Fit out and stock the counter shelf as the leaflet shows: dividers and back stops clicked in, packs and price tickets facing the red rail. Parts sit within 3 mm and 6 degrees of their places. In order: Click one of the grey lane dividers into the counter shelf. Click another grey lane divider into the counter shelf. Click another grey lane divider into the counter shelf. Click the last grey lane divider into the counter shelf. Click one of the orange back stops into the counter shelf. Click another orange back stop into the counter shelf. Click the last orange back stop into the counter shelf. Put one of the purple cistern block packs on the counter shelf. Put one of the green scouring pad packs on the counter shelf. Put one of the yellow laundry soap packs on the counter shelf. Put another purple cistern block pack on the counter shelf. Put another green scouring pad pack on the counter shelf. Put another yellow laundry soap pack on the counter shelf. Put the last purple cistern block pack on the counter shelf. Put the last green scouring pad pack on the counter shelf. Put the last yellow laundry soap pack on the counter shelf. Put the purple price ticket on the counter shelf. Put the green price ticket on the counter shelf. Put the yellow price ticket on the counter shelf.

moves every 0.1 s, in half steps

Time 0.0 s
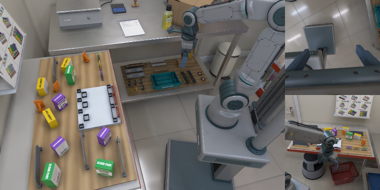C550 R562675462501600500512500599110e620579408

hold
B501500497
B503500489
B506500476
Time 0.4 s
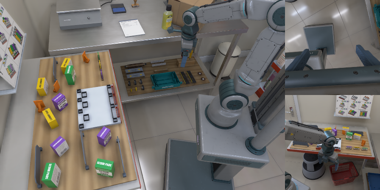C550 R562675463501600500514500599110e619579408

B509500463
B512499452
R501500503 B515499443
B517499435
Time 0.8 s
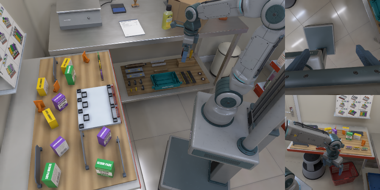C550 R566675472501600500528500596110e616579409

B519499429
B520499423
B521498419
B522498416
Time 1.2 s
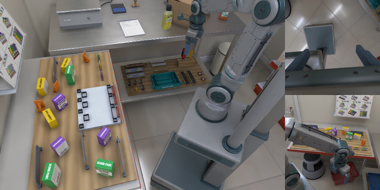C550 R576675486501600500549500587110e609579413

B522498417
B521498420
B520498424
B519499430
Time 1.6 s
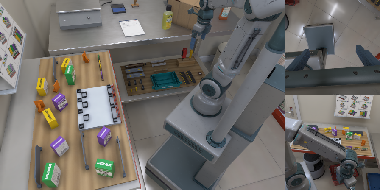C550 R588675497500600500567500574110e604579419

B517499438
B514499445
B512499454
B509499466
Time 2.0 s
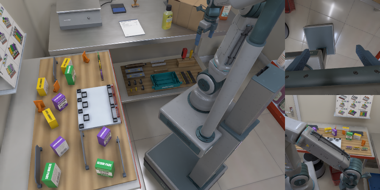C550 R597675503500600500578500563110e601579423

R498500499 B506500478
B503500490
B502500501
B503500511
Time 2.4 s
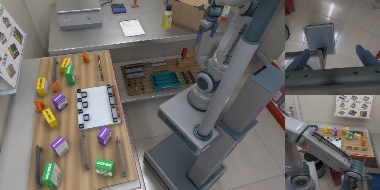C550 R598675504500600500579500561110e600579425

B505500521
B508500530
R497500501 B511500539
B513500547
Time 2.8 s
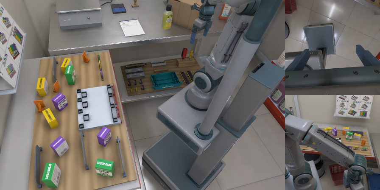C550 R588675506500600500573500568110e598579427

B516500556
B518501563
R498500499 B519501569
B521501575
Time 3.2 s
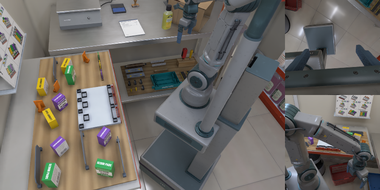C550 R566675508500600500560500580110e591579432

B522501579
B524502584
B524502588
B525502589
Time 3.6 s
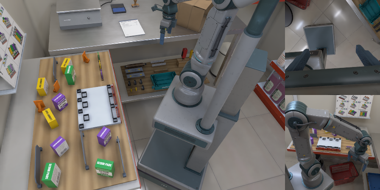C550 R539675505501600500540500592110e581579436

B525502589
B525502589
B524502588
B524502585
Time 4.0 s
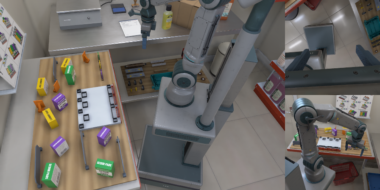C550 R512675494501600500516500599110e570579438

B523502581
B522502576
B520502571
B518502564
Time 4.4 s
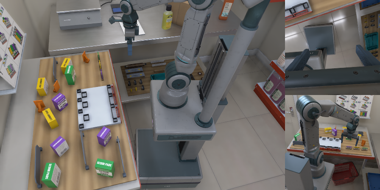C550 R491675480501600500494500600110e559579438

B516502557
B515501548
B512501540
B510501532
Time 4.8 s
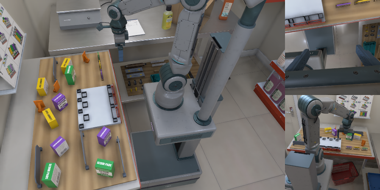C550 R480675469501600500481500598110e552579436

B507501524
R502500501 B504501514
R501500503
hold
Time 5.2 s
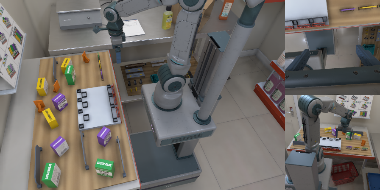C550 R477675466501600500477500597110e550579435

hold
hold
R487488501500506500460 B500500500
R470476506500514500460
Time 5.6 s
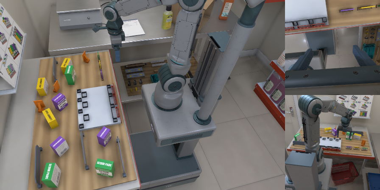C550 R476673466501600500480500598080e550579435

R435480514500524500460
R408494519500534500460
R387510522500544500463
R382518525500548500500
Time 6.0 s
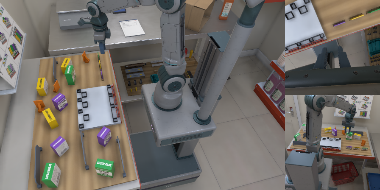C550 R456672470501600500507500600024e530579431

R382524525500552500500
R382530525501554503500
R385534523501556503500
R388534525501556503500
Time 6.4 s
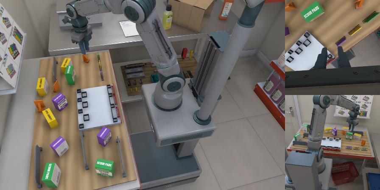C550 R432679475501600500544500590024e503587429

R388538525499556502500
R389540523499556502500
R389542523499556502500
R389544523501556503500
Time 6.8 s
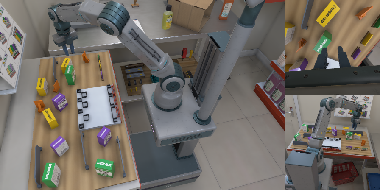C550 R409687480501600499576500565024e480602430

R389548523501554503500
R392552522500552500500
R399556520500546500500
R410556518499540502500
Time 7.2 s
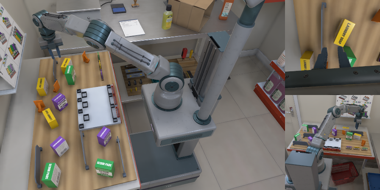C550 R388698484502600500594499535024e462624437

R436548511501528503500
R463538508501518503500
R484520503
R495506502499504502500
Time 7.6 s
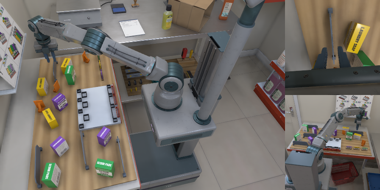C550 R381705486501600500597499524024e456637443

hold
hold
R500514504
R500532506
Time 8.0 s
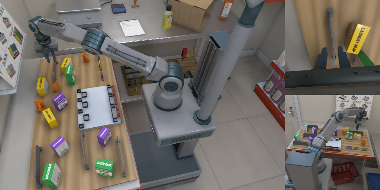C550 R381706486500600500597500523024e456637443

R499552508500502500500
R498562506e489528496
R499556504
R500540500
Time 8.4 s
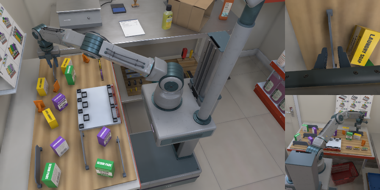C550 R380718487500600500597500523024e454643443

R500520500
R500506500500500500476
R500500500
hold
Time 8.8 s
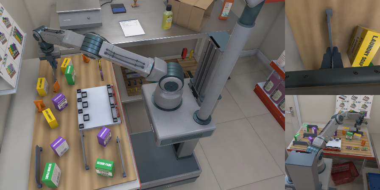C550 R380719487500600500597500522003e454644443

hold
R500496500
R500478500500498500500
R503454499500494500500
R508420496500488500500
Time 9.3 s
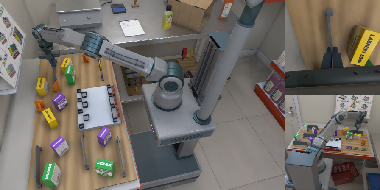C550 R380715487500600500597500524003e455641443

R517398489500478500500
R538392478500466500500
R559400466500456500500
R578422456500448500500
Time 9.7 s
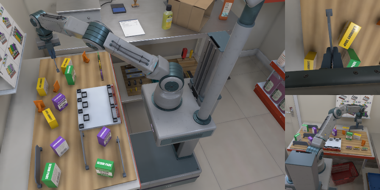C550 R388694483500600500589500545003e462624438

R589446450501442498500
R595470445501438498500e577406447
R595482445501434498500
R595494445501434498500
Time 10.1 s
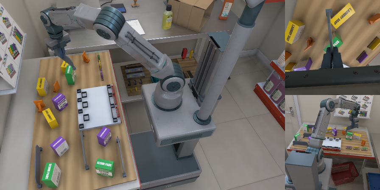C550 R406686472500600500561500579003e478604427

R595502445501434498500
R597512444501434498500
R595520445500436500500
R593534445498440499500
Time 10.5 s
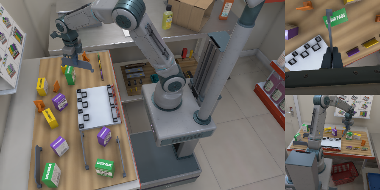C550 R426688460500600500518500598003e496591424

R590550448501444498500
R574572457501452498500
R552584468501462498500
R527576484498476499500
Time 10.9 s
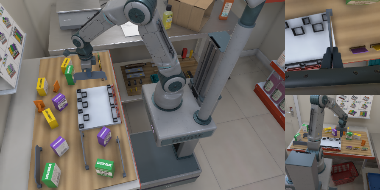C550 R442702451500600500482500598003e503587424

R510554495500488500500
R504528500500496500500
hold
R500500500
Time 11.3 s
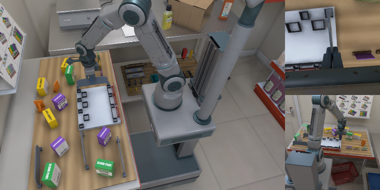C550 R444710451500600500477500597003e500589425

hold
R500502500
R501510498
R503520499
R503524499
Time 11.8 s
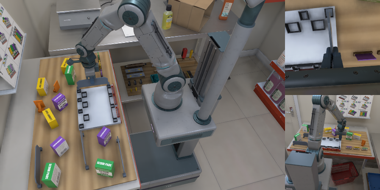C550 R444712450501600500477500597003e499589425

R500522500
R500520500
R500522500
R500518500
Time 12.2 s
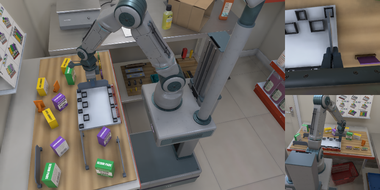C550 R444716450501600500477500597003e496591425

hold
R500506500
R502498501
R502496501
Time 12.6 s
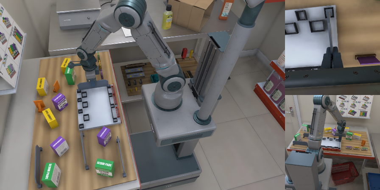C550 R444716450501600500477500597003e496591425

hold
hold
R500500500
hold
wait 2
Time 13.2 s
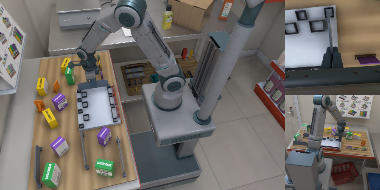C550 R444716450501600500477500597003e496591425

R502500501500500500513
hold
hold
hold
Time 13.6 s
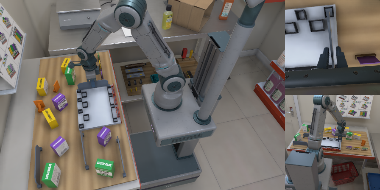C550 R444716450501600500477500597016e496591425

R500490500
R500468500
R499442497
R500412489500506500500
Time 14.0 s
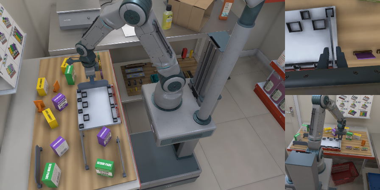C550 R444707450501600500477500597016e500589425

R501404468500516500500
R504424427500532500500
R502454392500546500508
R502476375499554497500
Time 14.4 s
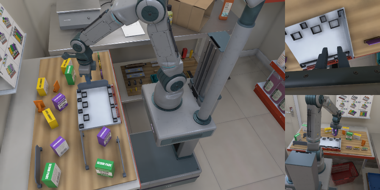C550 R444693434500600500502500600024e513583421

R502488373498558499500
R503496375498560499500
R503500377500560500500
R503504377498560499500
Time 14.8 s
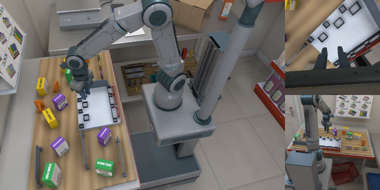C550 R445692408500600501543499590024e516583414

R505506378498562499500
R504510380498562499500
R503514377500560500500
R503518377500558500500
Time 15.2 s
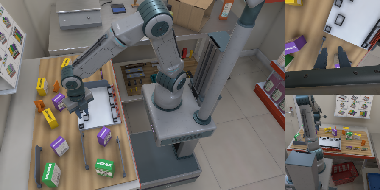C550 R445695383501600501577499563024e515586404

R505522378498556499500e495526428
R504528386498550499500
R502534403500542500500
R501536434499530502500
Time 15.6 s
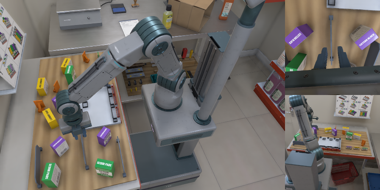C550 R446701361501600501594499534024e513592389

R501528464497518501500
R500514487
hold
hold
hold
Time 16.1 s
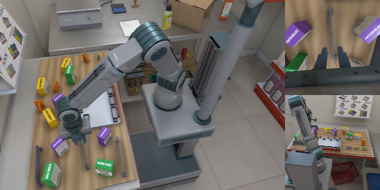C550 R446704358501600500596499529024e512594385

R500514504
R500532506502500501500
R500554506
R499564504
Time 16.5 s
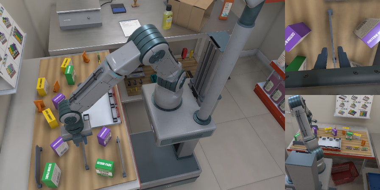C550 R446710359500600500596500529024e510596383

R499558502
R502542501
R502520501
R499506502500500500476
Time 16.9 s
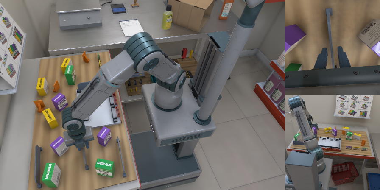C550 R446719359500600501596499529024e506600380

hold
hold
hold
R500496500
R500478500500498500500
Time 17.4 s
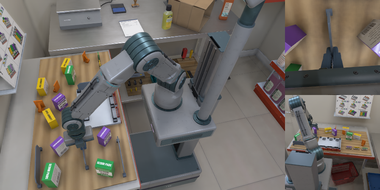C550 R446719359501600501596499529003e506600380

R500452504500492500500
R501422522500482500500
R501404543500472500500
R502412575500458500500
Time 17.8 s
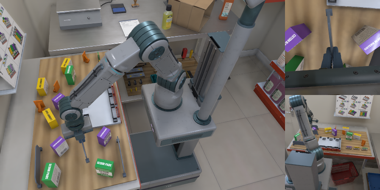C550 R446705363500600500591500540003e512593388

R501434601500446500500
R502460616501438498500
R501476618501436498500
R502488616503434499500
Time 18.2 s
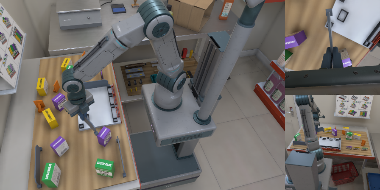C550 R447695386501600500567500575003e515585405

R502494616502434501500
R503500618502432501500
R503506618500432500500
R502514620500434500500
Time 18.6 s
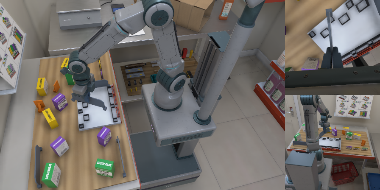C550 R447694410500600500524500597003e517583415

R501524618502438501500
R502540610502444501500
R502556592503454499500
R501560560503468499500
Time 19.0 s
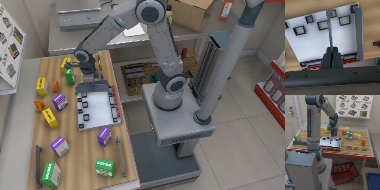C550 R448702432501600500485500599003e511584421

R500550528502482501500
R502528507
R500508500500498500500
hold
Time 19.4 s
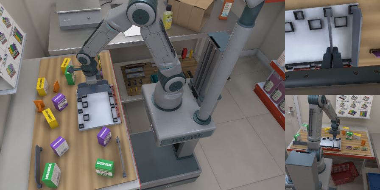C550 R448709435501600501477499597003e506586421

hold
R501512496
R500522494
R500526496e480510490
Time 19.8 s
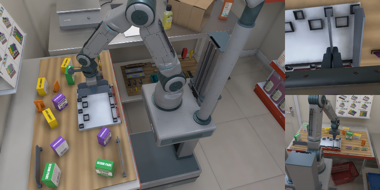C550 R448711435501600501477500597003e504587421

R500524500e482510491
R502522501
R500522500500500500500
R500516500
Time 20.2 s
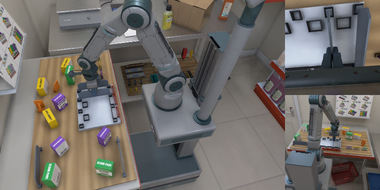C550 R448715434501600500476500597003e501589420

R500514500
R500506500
R500498500
R502496501
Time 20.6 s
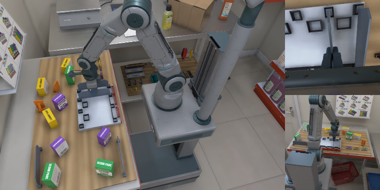C550 R448715434501600500476500597003e501589420

hold
hold
R500500500
hold
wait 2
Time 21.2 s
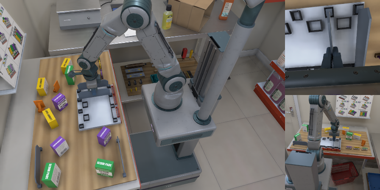C550 R448715434501600500476500597003e501589420

R500500500500500500513
hold
hold
hold
R500490500
